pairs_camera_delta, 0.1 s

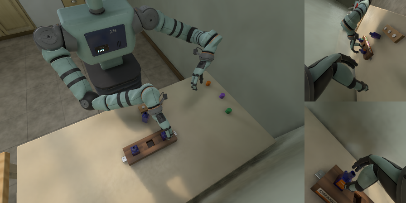R 62 145 663, 11 72 69, 45 58 -68, 43, tips 12 11 105, 20 66 105, 5 66 105. L 224 -81 692, 18 79 58, 64 -54 54, 56, tips 13 -4 106, 20 -71 105, 5 -73 105. Base. Camera 724, 1 -55 -83

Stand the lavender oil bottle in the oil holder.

R: position x=-26 y=-12 z=-31 rotation rx=-1.4 ry=-1.2 rz=-2.0 grip=+3 thumb thumb_x=+0 thumb_y=-1 thumb_z=+0 index index_x=+0 index_y=+2 index_z=-1 middle middle_x=+0 middle_y=+2 middle_z=+0 | L: position x=-56 y=+22 z=-5 rotation rx=+2.9 ry=+10.7 rz=+14.0 grip=-4 thumb thumb_x=+0 thumb_y=-2 thumb_z=-2 index index_x=+0 index_y=+2 index_z=+0 middle middle_x=+0 middle_y=+3 middle_z=+0 | base forward=+0 left=+0 turn_left=+0.0
